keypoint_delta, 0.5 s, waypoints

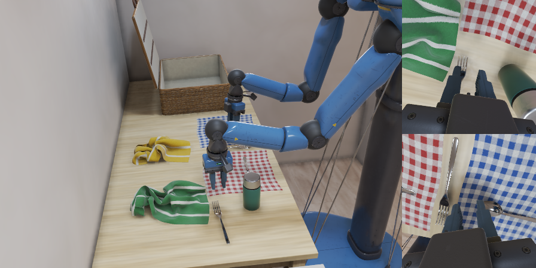R 93 839 1446, -9 99 -7, -48 2 87, 26. L 11 828 1028, -1 100 3, 99 1 17, 26. Base. Camera 926, -3 52 86, 100 6 0

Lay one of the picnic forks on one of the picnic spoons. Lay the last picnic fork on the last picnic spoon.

R487516450503503510532501520 L502523425501500494502500492 B500500500
